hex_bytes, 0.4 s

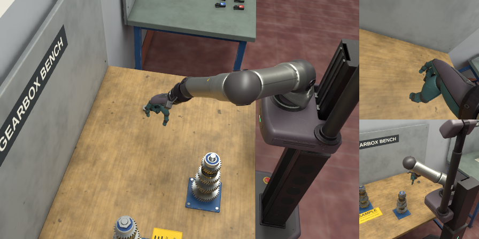R -24 1116 949, -9 98 -15, -85 1 53, 43, tips 15 7 125, 15 87 125, 6 44 74, -10 40 66, -21 39 60. Base. Camera 1236, 5 76 65, 100 -6 0

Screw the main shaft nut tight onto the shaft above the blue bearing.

533B9E8CC7B96DEB668CA800800800800800800800800800800800800800800800800800800
